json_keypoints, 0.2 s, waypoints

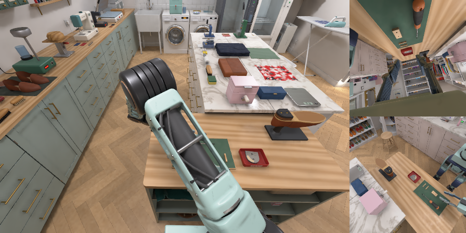R 475 65 174, 1 -84 -55, 100 1 1, 56. Base. Camera 2 136 765, 72 1 -69, 2 -100 0
{"arm": {"points": [474.2, 165.6, 239.5, 437.4, 64.7, 173.8, 513.3, 65.3, 174.3]}, "base": [0.0, 0.0, 0.000]}

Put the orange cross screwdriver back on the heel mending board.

{"done": true}
